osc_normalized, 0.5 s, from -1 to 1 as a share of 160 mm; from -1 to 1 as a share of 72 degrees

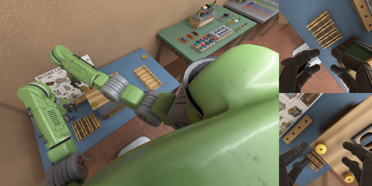R 611 46 1055, 0 0 -100, -60 -80 0, 71, tips 19 -44 147, 18 43 146, -18 43 147, -18 -43 147. L 465 182 1054, 0 0 -100, 83 -56 0, 23, tips 18 19 147, 18 -19 146, -18 -19 146, -18 19 147. Base. Camera 88 -35 1670, 39 -27 -88, -56 -83 0

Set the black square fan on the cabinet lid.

[-0.018, -0.100, 0.000, 0.000, -0.001, -0.662, -0.15, 0.000, 0.000, 0.000, 0.000, 0.000, 0.000, 0.000, 0.000, 0.000, 0.000, 0.000, 0.000, 0.000, 0.000, 0.000, 0.000, 0.000, 0.000, 0.64, 0.000, 0.000, 0.000, 0.000, 0.000, 0.000, 0.000, 0.000, 0.000, 0.000, 0.000, 0.000, 0.000, 0.000, 0.000]
